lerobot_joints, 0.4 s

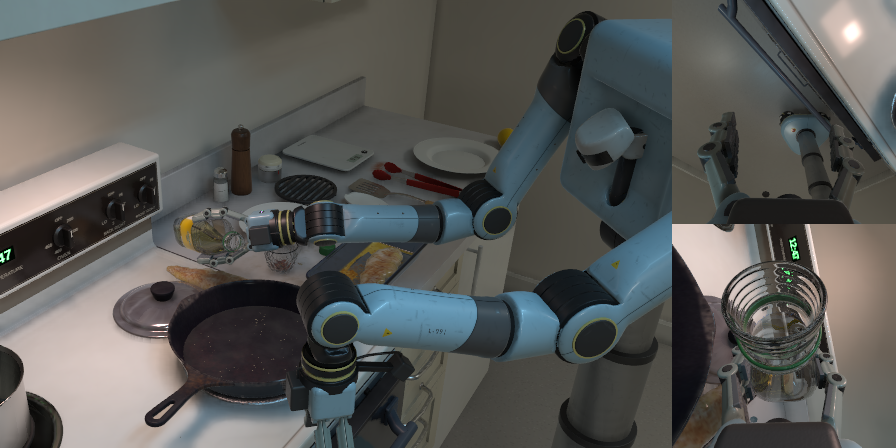R joints 23 -1 73 -47 -25 -28, 713 -298 157, 93 -29 -21, 11 -31 94, 62. L joints 49 0 56 0 -105 0, 615 241 129, 0 0 -100, 0 -100 0, 104. Torso joints 620. Camera 804 880 824, -25 -84 -47, -97 26 5
{"right_j1.pos": 22.8, "right_j2.pos": -1.3, "right_j3.pos": 73.0, "right_j4.pos": -46.8, "right_j5.pos": -24.9, "right_j6.pos": -28.0, "right_grip.pos": 59, "left_j1.pos": 49.3, "left_j2.pos": 0.0, "left_j3.pos": 55.6, "left_j4.pos": -0.1, "left_j5.pos": -104.8, "left_j6.pos": 0.0, "left_grip.pos": 100, "t1.pos": 620.4}

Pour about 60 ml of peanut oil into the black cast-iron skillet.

{"right_j1.pos": 22.8, "right_j2.pos": -2.5, "right_j3.pos": 67.4, "right_j4.pos": -76.6, "right_j5.pos": -19.6, "right_j6.pos": -9.0, "right_grip.pos": 55, "left_j1.pos": 49.3, "left_j2.pos": 0.0, "left_j3.pos": 55.7, "left_j4.pos": 0.0, "left_j5.pos": -104.8, "left_j6.pos": 0.0, "left_grip.pos": 100, "t1.pos": 620.4}
